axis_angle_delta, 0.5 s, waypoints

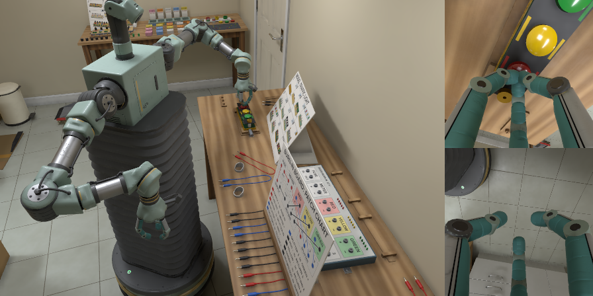R 300 -387 107, -1 -2 -100, 29 -96 1, 35, tips 0 -25 147, 22 13 147, -22 13 147. L 272 578 82, 1 0 -100, 0 -100 0, 0, tips 0 5 146, 6 -3 146, -4 -3 145. Base. Camera 837 -1032 1016, -33 74 -58, 93 37 -4

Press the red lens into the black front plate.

right position: 0.2 0.5 0.1; rotation: -0.62 0.78 -0.04 0.2; gripper: 3.5; index: 0.0 0.0 0.0; middle: 0.0 0.0 0.0
left position: 2.2 -3.6 1.5; rotation: -0.45 0.87 -0.22 0.7; gripper: 5.0; thumb: 0.0 -3.1 -2.4; index: -3.7 2.0 -3.8; middle: 3.7 2.2 -3.8
base: 0.0 0.0 -0.1
